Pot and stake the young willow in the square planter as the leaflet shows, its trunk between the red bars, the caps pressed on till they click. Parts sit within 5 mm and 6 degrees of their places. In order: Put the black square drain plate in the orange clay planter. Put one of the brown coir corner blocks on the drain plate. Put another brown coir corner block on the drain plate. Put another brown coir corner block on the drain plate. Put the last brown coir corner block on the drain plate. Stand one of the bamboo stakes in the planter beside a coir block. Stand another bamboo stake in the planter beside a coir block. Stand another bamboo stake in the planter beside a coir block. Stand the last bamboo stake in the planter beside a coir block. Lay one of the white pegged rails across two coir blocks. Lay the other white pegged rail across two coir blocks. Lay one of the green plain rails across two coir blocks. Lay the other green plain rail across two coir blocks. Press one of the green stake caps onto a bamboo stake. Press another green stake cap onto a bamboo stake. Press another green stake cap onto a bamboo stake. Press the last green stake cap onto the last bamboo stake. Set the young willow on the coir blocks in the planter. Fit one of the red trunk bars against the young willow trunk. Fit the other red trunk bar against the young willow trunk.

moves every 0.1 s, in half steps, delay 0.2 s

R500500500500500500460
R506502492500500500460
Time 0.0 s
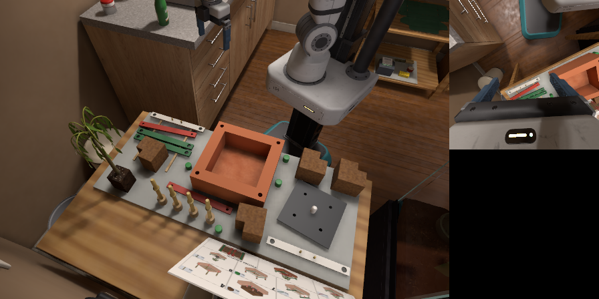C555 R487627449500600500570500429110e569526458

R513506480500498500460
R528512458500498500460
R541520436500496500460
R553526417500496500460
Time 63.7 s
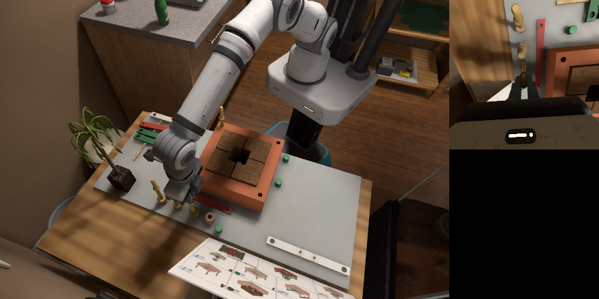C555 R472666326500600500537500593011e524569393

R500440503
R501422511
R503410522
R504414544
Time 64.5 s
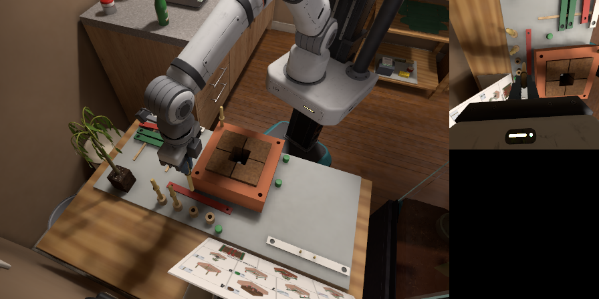C555 R474639339500600499537501593011e531552407

R506518556503500500500
R504528531
R501522511
hold
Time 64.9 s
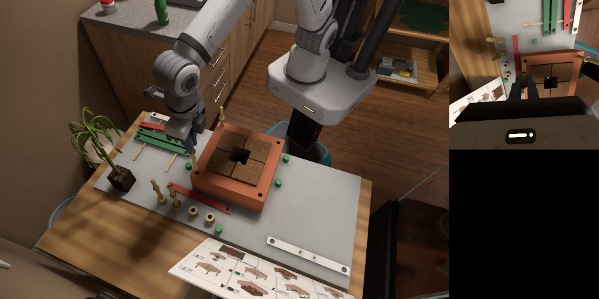C555 R475641351500600500537500593011e533546414

R500504500
hold
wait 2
R501508498498500499500
R498516499
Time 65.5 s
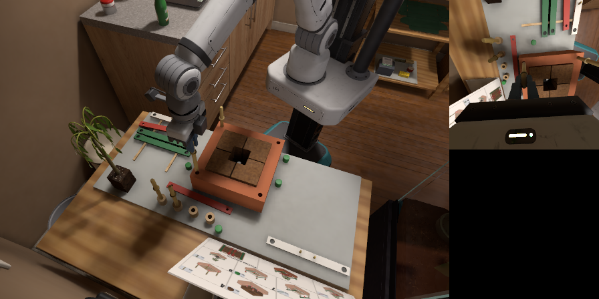C555 R475642351500600500537500593011e532546414

R498520499498500499500
R500518500
R502520501
R500524500
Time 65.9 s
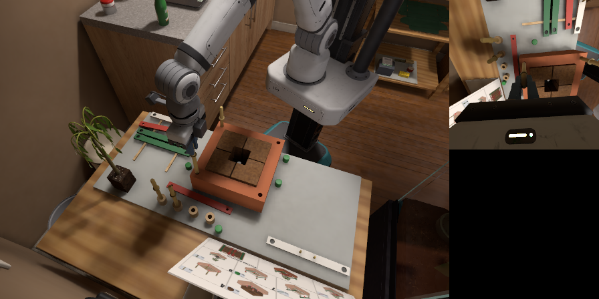C555 R475646351501600499537500593011e531547413

R500534500
R500542500
R500544500
R499542502
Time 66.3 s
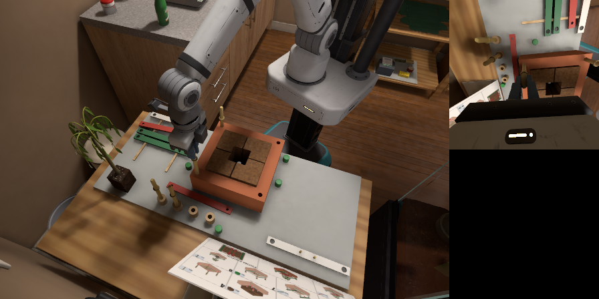C555 R475653351501600499537500593011e530549411

R499530502
R502518501
R500508500
hold
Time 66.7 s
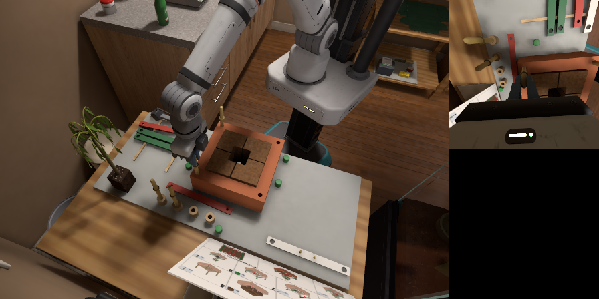C555 R475659351501600499537500593011e528552409

hold
R500500500500500500510
R500500500500500500509
hold
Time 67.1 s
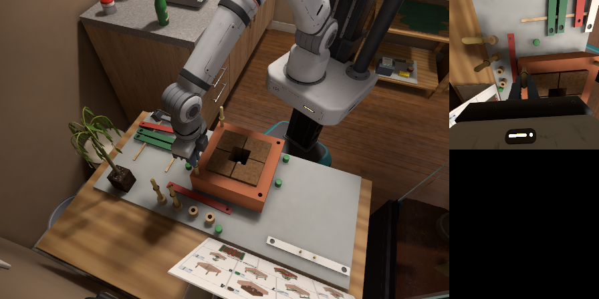C555 R475660351501600499537500593011e528552409

hold
R500492500
R500480500
R498458496500500500508
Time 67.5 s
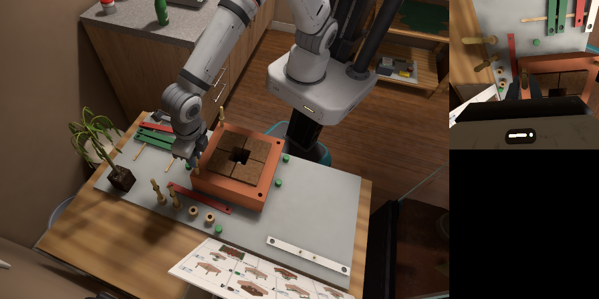C555 R475659351501600499537500593020e528552409

R493434492
R480428474
R462444452
R448476433502500501500
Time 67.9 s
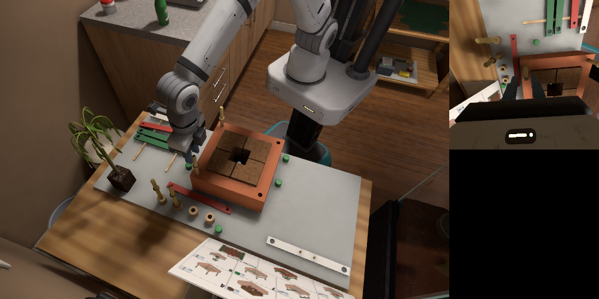C555 R473648349501600499537500593028e529550411

R443508424
R451530433
R463546453
R478544473
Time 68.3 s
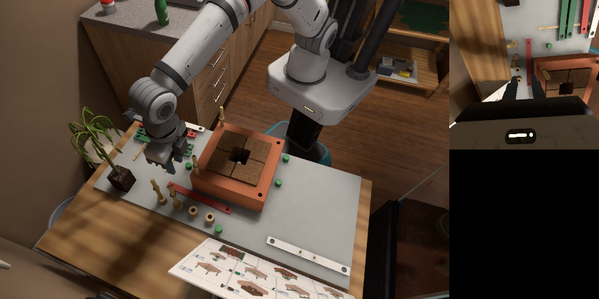C555 R462647335501600500537499593028e522563401

R490534487
R498520496
hold
hold
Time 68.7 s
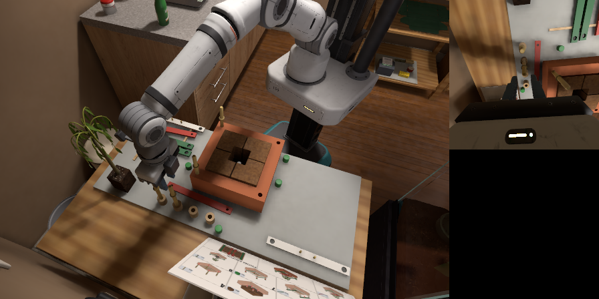C555 R459654331501600500537500593028e518570397

R500498500
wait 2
R500508500
R500520500
R500536500
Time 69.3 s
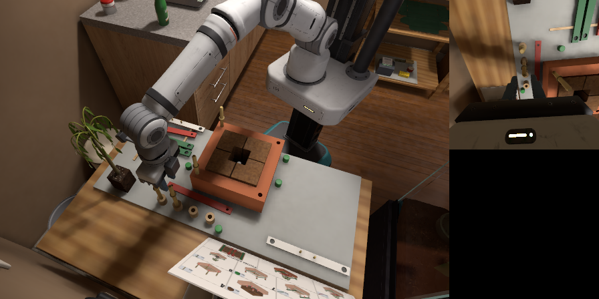C555 R459655331500600500537500593028e518570397

R500544500
R500542500
R500534500
R502522501499500502500
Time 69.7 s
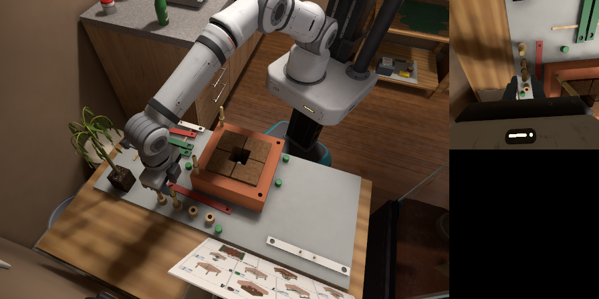C555 R459663331501600500537500593028e517573396

R502516501
R500508500
hold
hold
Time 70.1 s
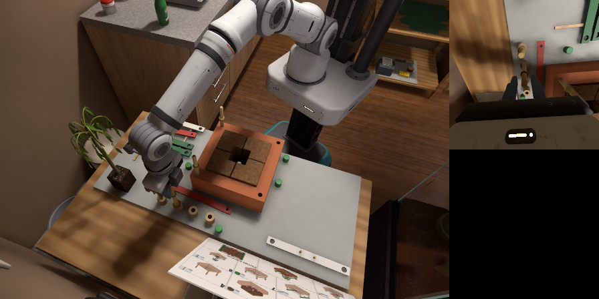C555 R459667331500600500537500593028e517573395

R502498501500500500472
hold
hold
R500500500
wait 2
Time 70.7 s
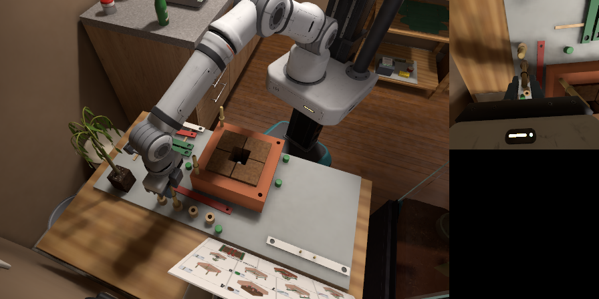C555 R459667331500600500537500593014e517573395

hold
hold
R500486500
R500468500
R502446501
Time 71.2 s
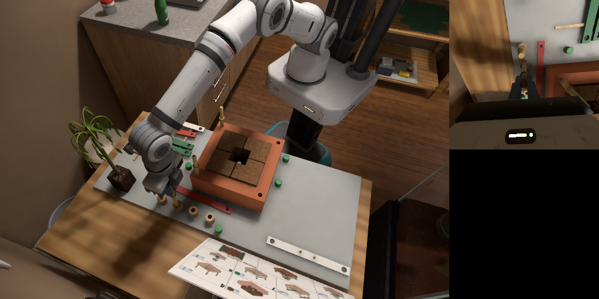C555 R459666331500600500537500593011e517573395

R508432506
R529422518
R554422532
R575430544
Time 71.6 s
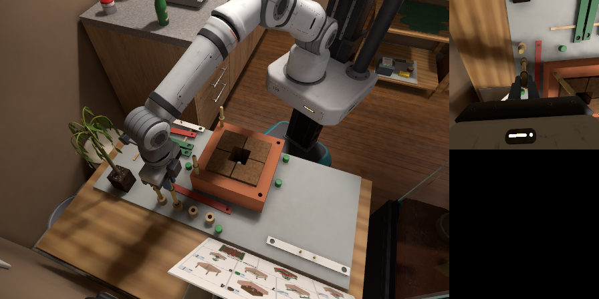C555 R461654333500600499537501593012e520566399

R584444552
R590458557
R595464557
R596470559
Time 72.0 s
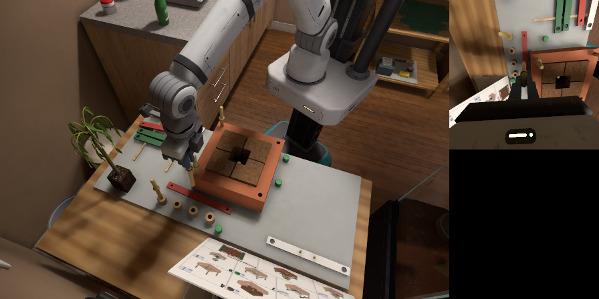C555 R478642342499600499537501593011e533549409

R596474559
R595478560
R598478560
R598482560
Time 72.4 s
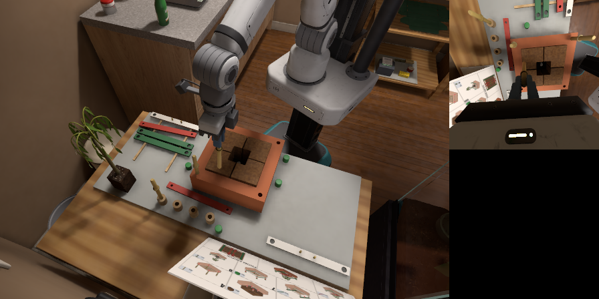C555 R498636354499600499537501593011e547536422

R598486560
R598490560
R598494560
R596504559
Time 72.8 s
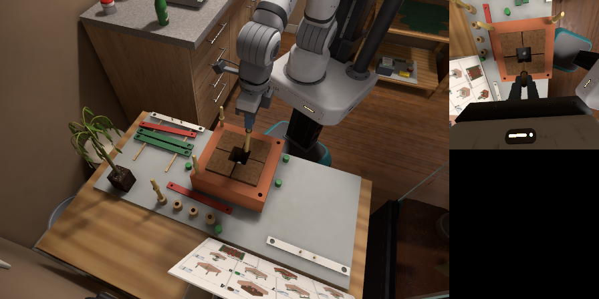C555 R518633367499600499537501593011e560529437

R592516555
R575530544
R554540532
R529540518
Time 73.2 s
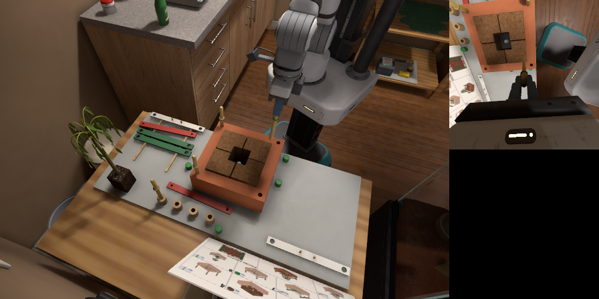C555 R537636378499600499537501593011e569526448

R512530507
R504514501
R500504500
R500500500
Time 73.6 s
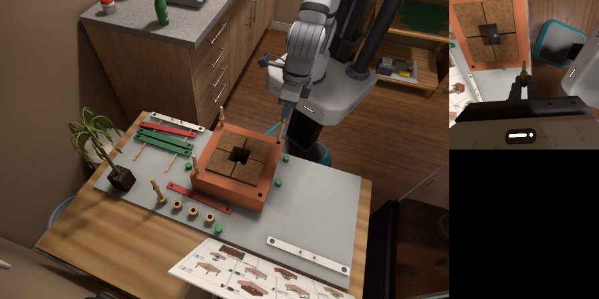C555 R541642380500600500537500593011e569526448

hold
hold
R501508498
R501516498
R501518498
